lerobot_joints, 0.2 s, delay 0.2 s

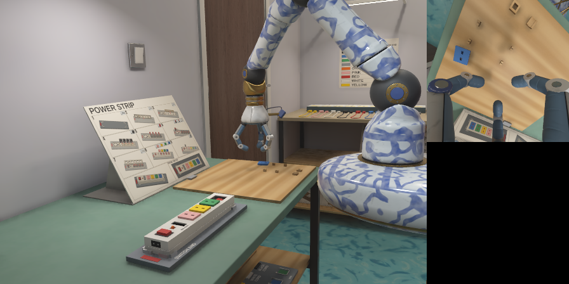R joints -8 33 -31 110 24 44 -130, 474 -122 84, -1 0 -100, -7 100 0, 51, tips 0 -33 134, 29 17 134, -29 17 134. Torso joints 499. Base. Camera 10 1021 348, 47 -86 -19, -88 -47 -4
{"j1.pos": -8.4, "j2.pos": 32.5, "j3.pos": -31.1, "j4.pos": 110.2, "j5.pos": 23.6, "j6.pos": 44.2, "j7.pos": -130.0, "grip.pos": 36, "thumb_x.pos": 0.0, "thumb_y.pos": -33.4, "thumb_z.pos": 134.1, "index_x.pos": 29.4, "index_y.pos": 16.7, "index_z.pos": 134.0, "middle_x.pos": -28.6, "middle_y.pos": 16.5, "middle_z.pos": 134.4, "t1.pos": 499.1, "forward.pos": 0.0, "left.pos": 0.0, "turn_left.pos": 0.0}

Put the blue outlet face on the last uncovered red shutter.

{"j1.pos": 3.5, "j2.pos": 39.6, "j3.pos": -29.9, "j4.pos": 101.5, "j5.pos": 26.0, "j6.pos": 46.0, "j7.pos": -140.9, "grip.pos": 36, "thumb_x.pos": 0.0, "thumb_y.pos": -33.3, "thumb_z.pos": 134.1, "index_x.pos": 29.5, "index_y.pos": 16.7, "index_z.pos": 134.0, "middle_x.pos": -28.9, "middle_y.pos": 16.6, "middle_z.pos": 134.6, "t1.pos": 498.9, "forward.pos": 0.2, "left.pos": -0.2, "turn_left.pos": 0.0}
